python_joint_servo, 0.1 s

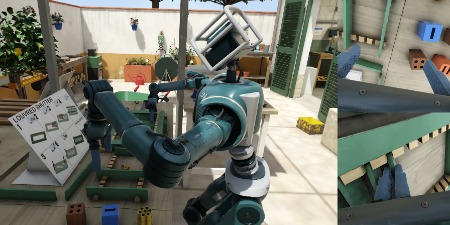R joints 80 63 -91 80 128 -81 -5, 462 -296 39, -16 62 -77, -20 74 64, 7. L joints 104 78 -84 111 -80 108 -130, 375 383 186, 0 0 -100, -27 96 0, 110. Torso joints 352. Base. Camera 9 951 569, 25 -91 -34, -96 -28 3
right.servo_j([1.404, 1.094, -1.582, 1.396, 2.229, -1.408, -0.079])
right.gripper.move(0.007)
left.servo_j([1.817, 1.365, -1.459, 1.938, -1.389, 1.881, -2.265])
left.gripper.move(0.110)
torso.move(0.352)
base.move(0.000, 0.000, 0.000)

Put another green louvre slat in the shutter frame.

right.servo_j([1.404, 1.092, -1.581, 1.390, 2.229, -1.410, -0.081])
right.gripper.move(0.017)
left.servo_j([1.817, 1.364, -1.459, 1.938, -1.388, 1.882, -2.265])
